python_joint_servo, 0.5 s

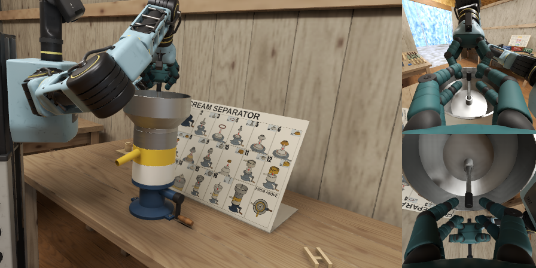R joints 107 67 -64 118 129 -89 -104, 362 -151 412, 11 56 -82, -98 21 1, 34, tips 19 -25 131, 19 25 131, -19 25 131, -19 -25 131. L joints 72 34 -59 112 -43 38 -137, 372 -102 430, -21 -98 -1, -98 21 -1, 25, tips 19 21 131, 19 -21 131, -19 -21 131, -19 21 131. Torso joints 620. Base. Camera 183 -1063 473, 33 92 -22, 94 -32 9
right.servo_j([1.874, 1.171, -1.116, 2.053, 2.254, -1.551, -1.816])
right.gripper.move(0.034)
right.move_thumb(0.019, -0.025, 0.131)
right.move_index(0.019, 0.025, 0.131)
right.move_middle(-0.019, 0.025, 0.131)
right.move_ring(-0.019, -0.025, 0.131)
left.servo_j([1.262, 0.600, -1.025, 1.956, -0.757, 0.668, -2.393])
left.gripper.move(0.025)
left.move_thumb(0.019, 0.021, 0.131)
left.move_index(0.019, -0.021, 0.131)
left.move_middle(-0.019, -0.021, 0.131)
left.move_ring(-0.019, 0.021, 0.131)
torso.move(0.620)
base.move(0.000, 0.000, 0.000)

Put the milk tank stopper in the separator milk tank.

right.servo_j([1.955, 1.276, -1.043, 1.931, 2.377, -1.765, -1.892])
right.move_middle(-0.019, 0.024, 0.131)
right.move_ring(-0.019, -0.024, 0.131)
left.servo_j([1.625, 0.768, -1.164, 1.879, -0.889, 1.035, -2.188])
left.gripper.move(0.026)
left.move_index(0.019, -0.022, 0.131)
left.move_middle(-0.019, -0.022, 0.131)
torso.move(0.622)
